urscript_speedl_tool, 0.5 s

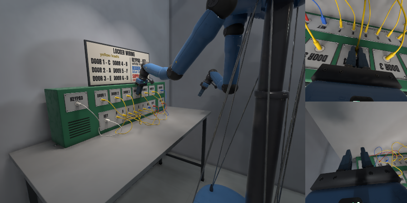R 445 170 1315, -42 88 21, -45 0 -89, 29. L -119 122 1137, -32 92 23, -58 0 -82, 10. Base. Camera 1157, 0 17 99, 100 2 0

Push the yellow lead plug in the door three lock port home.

speedl(in_tool([0.000, 0.000, 0.000, 0.00, 0.00, 0.00]), a=5) # right
rq_move(176) # right
speedl(in_tool([0.000, 0.000, 0.000, 0.00, 0.00, 0.00]), a=5) # left
rq_move(184) # left
set_base([0.000, 0.000, 0.000])
